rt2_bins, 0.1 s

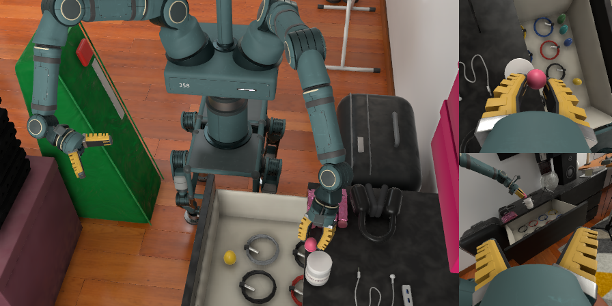R 600 -281 426, 37 91 -20, 90 -40 -16, 87. L 735 335 328, 44 -20 -88, -41 -91 0, 28. Camera 1527 245 1571, -65 -11 -75, -13 99 -3

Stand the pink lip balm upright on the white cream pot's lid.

0 128 128 128 128 128 128 1 132 133 125 128 128 135 181
